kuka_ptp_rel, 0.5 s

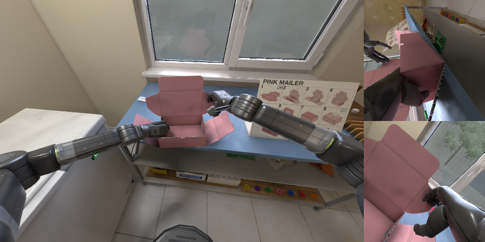R joints 81 38 -75 102 31 -54 57, 624 -80 167, 41 15 -90, 85 29 44, 63, tips 15 8 124, 21 85 125, 3 86 125, -12 85 122, -27 88 109. L joints 64 54 -79 104 39 -22 -31, 579 168 34, 80 7 -60, -9 100 -1, 0, tips 13 -41 123, 20 -53 125, 3 -52 124, -12 -51 121, -29 -50 109. Torso joints 231. Base. Head 6 38. Camera 126 9 543, 72 8 -69, 11 -99 -1

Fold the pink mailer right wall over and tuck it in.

R: PTP_REL {A1 2.19, A2 16.95, A3 -0.46, A4 -2.75, A5 47.19, A6 13.52, A7 -39.32}
R: GRIP(63.1)
R: SET_middle({middle_x 0.1, middle_y -1.1, middle_z 0.0})
L: PTP_REL {A1 -0.05, A2 -0.03, A3 0.01, A4 0.00, A5 -0.07, A6 -0.01, A7 0.05}
